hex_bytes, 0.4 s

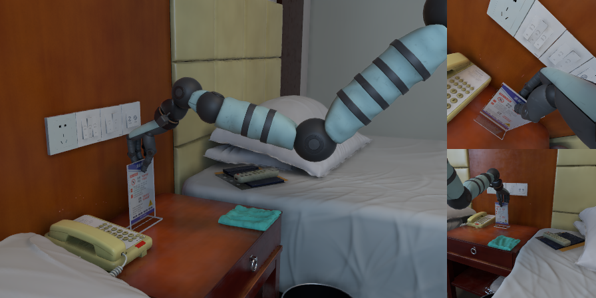R -216 295 1071, -8 100 4, -93 -9 36, 0, tips 15 37 123, 21 51 125, 5 50 124, -11 49 122, -28 49 109. Base. Camera 1007, 0 22 97, 100 0 0

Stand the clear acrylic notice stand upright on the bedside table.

7FD80B7D5800800800FFF800800800800800800800800800800800800800800800800800800
